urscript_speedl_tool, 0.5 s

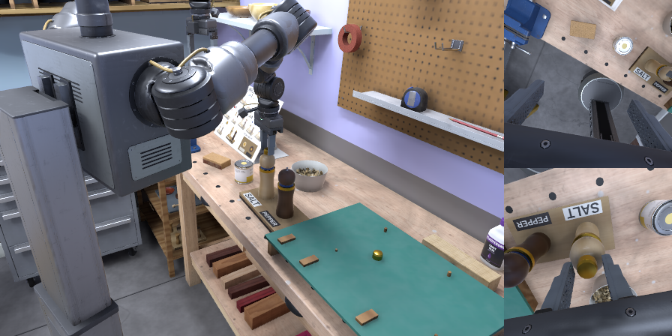R 55 521 1163, 0 100 0, -46 0 89, 37. L -171 258 1373, 0 100 0, 72 0 -69, 110. Base. Camera 725, 0 45 89, 100 -1 0

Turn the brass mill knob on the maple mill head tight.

speedl(in_tool([0.001, 0.000, 0.001, 0.00, 0.00, -0.01]), a=5) # right
rq_move(255) # right
speedl(in_tool([0.000, 0.000, 0.000, 0.00, 0.00, 0.00]), a=5) # left
rq_move(0) # left
set_base([0.000, 0.000, 0.000])
